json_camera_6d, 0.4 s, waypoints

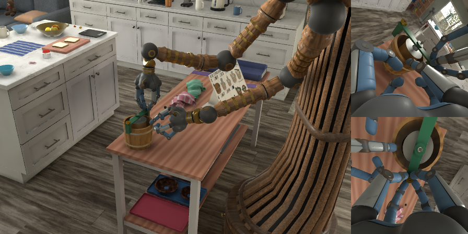R -143 -54 1867, -7 90 42, -56 -38 73, 17, tips 0 -18 178, 17 -2 178, 3 19 178, -19 2 178. L -110 27 1807, -93 13 35, -28 -87 -41, 15, tips 0 0 179, 34 0 132, 0 -34 132, -34 0 132. Base. Camera 1714, 2 -87 -50
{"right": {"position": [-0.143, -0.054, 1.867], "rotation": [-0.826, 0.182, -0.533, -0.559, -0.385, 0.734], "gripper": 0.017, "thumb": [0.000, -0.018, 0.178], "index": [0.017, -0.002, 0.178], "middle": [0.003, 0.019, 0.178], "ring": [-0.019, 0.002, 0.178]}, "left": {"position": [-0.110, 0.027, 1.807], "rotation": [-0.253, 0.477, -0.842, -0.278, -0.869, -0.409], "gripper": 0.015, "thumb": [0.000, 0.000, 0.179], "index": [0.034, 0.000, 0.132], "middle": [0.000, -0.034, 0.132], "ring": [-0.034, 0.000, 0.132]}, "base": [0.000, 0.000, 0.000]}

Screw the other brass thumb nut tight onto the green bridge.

{"right": {"position": [-0.143, -0.056, 1.866], "rotation": [-0.674, 0.309, -0.672, -0.738, -0.340, 0.584], "gripper": 0.036, "thumb": [0.000, -0.027, 0.178], "index": [0.027, 0.000, 0.179], "middle": [0.000, 0.027, 0.179], "ring": [-0.027, 0.000, 0.178]}, "left": {"position": [-0.109, 0.028, 1.807], "rotation": [-0.253, 0.476, -0.842, -0.281, -0.869, -0.407], "gripper": 0.000, "thumb": [0.000, -0.007, 0.175], "index": [0.034, 0.000, 0.133], "middle": [0.000, -0.035, 0.132], "ring": [-0.034, 0.000, 0.132]}, "base": [0.000, 0.000, 0.000]}
